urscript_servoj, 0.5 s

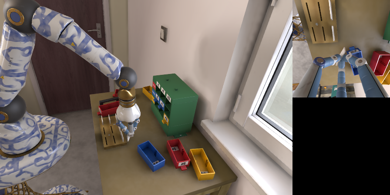R joints 9 20 -10 110 9 49 9, 475 -110 100, 5 5 -100, 84 -55 2, 0, tips 0 -10 146, 6 4 146, -5 4 146. Torso joints 514. Base. Camera 347 -651 619, 28 80 -53, 95 -31 4
servoj([0.1531, 0.3468, -0.1677, 1.9178, 0.1557, 0.8518, 0.1655])
rq_move(255)
set_thumb([0.000, -0.010, 0.146])
set_index([0.006, 0.004, 0.146])
set_middle([-0.005, 0.004, 0.146])
set_torso([0.514])
set_base([0.000, 0.000, 0.0000])

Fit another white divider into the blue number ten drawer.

servoj([0.1974, 0.5353, -0.2840, 1.6551, 0.3157, 0.9133, 0.5969])
rq_move(246)
set_thumb([0.000, 0.005, 0.138])
set_index([-0.011, -0.007, 0.133])
set_middle([0.012, -0.007, 0.133])
